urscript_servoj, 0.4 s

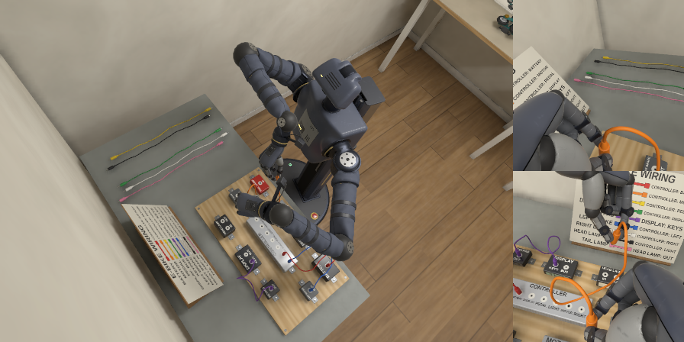R joints 126 6 -88 107 93 -63 110, 355 183 301, -22 43 -87, 97 19 -15, 0, tips 14 36 124, 16 57 126, 6 44 67, -9 40 60, -20 38 54. L joints 78 62 -44 101 108 -82 18, 493 228 303, -19 -39 -90, -85 53 -5, 0, tips 15 -37 123, 16 -58 126, 7 -45 62, -10 -42 57, -21 -38 54. Torso joints 644. Base. Camera 756 606 1448, -26 -37 -89, -92 36 12
servoj([2.1983, 0.1038, -1.5408, 1.8755, 1.6275, -1.1039, 1.9172]) # right
rq_move(255) # right
set_thumb([0.014, 0.036, 0.124]) # right
set_index([0.016, 0.057, 0.126]) # right
set_middle([0.006, 0.044, 0.067]) # right
set_ring([-0.009, 0.040, 0.060]) # right
set_little([-0.020, 0.038, 0.054]) # right
servoj([1.3683, 1.0815, -0.7718, 1.7693, 1.8841, -1.4318, 0.3221]) # left
rq_move(255) # left
set_thumb([0.015, -0.037, 0.123]) # left
set_index([0.016, -0.058, 0.126]) # left
set_middle([0.007, -0.045, 0.062]) # left
set_ring([-0.010, -0.042, 0.057]) # left
set_little([-0.021, -0.038, 0.054]) # left
set_torso([0.644])
set_base([0.000, 0.000, 0.0000])

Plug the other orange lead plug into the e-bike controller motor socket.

servoj([2.1971, 0.1081, -1.5406, 1.8786, 1.6273, -1.1027, 1.9166]) # right
set_thumb([0.018, 0.063, 0.111]) # right
set_index([0.022, 0.028, 0.112]) # right
set_ring([-0.010, 0.040, 0.059]) # right
servoj([1.3708, 1.0814, -0.7713, 1.7686, 1.8839, -1.4349, 0.3232]) # left
rq_move(254) # left
set_thumb([0.018, -0.062, 0.112]) # left
set_index([0.021, -0.033, 0.115]) # left
set_ring([-0.010, -0.042, 0.056]) # left
set_little([-0.020, -0.039, 0.054]) # left
set_base([0.000, 0.000, -0.0227])
